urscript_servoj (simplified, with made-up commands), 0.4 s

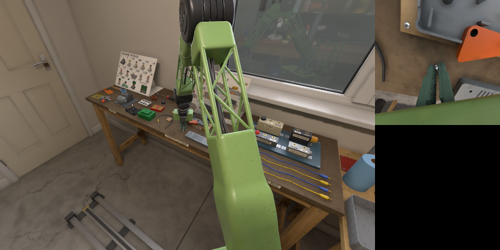R joints -3 39 110 0 31 19, 805 37 -5, 1 0 -100, -27 -96 0, 8. Torso joints 578. Head -12 38. Camera 25 177 652, 77 -16 -61, -21 -98 0
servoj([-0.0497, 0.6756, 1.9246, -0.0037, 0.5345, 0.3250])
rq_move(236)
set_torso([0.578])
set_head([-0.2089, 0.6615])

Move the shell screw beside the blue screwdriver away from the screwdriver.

rq_move(216)
set_head([-0.2114, 0.6610])
